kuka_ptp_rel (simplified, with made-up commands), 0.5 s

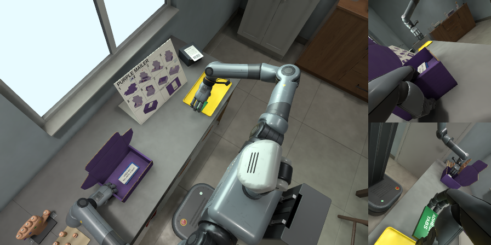R joints 13 96 -33 105 131 -62 -90, 411 -400 115, 0 -1 -100, 3 100 -1, 70, tips 17 4 123, 27 90 124, 6 91 125, -16 88 121. L joints 20 38 -14 77 92 -85 -85, 524 246 17, -1 -24 -97, 2 97 -24, 3, tips 17 -40 121, 25 -60 124, 6 -60 125, -14 -61 121. Torso joints 686. Camera 189 248 1232, 19 -40 -90, -83 -55 6

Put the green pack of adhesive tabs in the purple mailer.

R: PTP_REL {A1 12.14, A2 -12.38, A3 -6.98, A4 12.66, A5 -19.74, A6 5.60, A7 27.31}
R: GRIP(54.9)
L: PTP_REL {A1 0.01, A2 0.06, A3 0.05, A4 0.11, A5 0.05, A6 -0.07, A7 0.12}
L: GRIP(0.0)
SET_torso({t1 -1.1})
